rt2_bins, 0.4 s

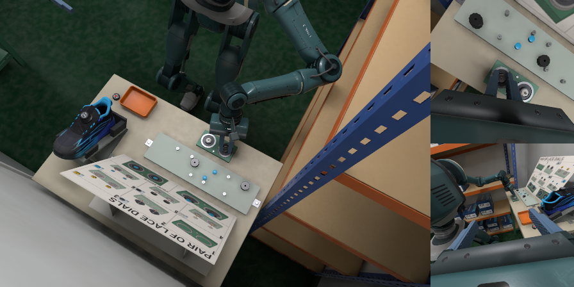R 325 -237 247, 6 97 -22, 100 -6 2, 110. L 461 345 37, 39 15 -91, 36 -93 0, 17. Base. Camera 778 473 1015, -30 -16 -94, -50 87 1

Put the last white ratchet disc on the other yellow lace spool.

0 128 128 128 128 128 128 0 128 128 128 128 128 128 182 128 128 128
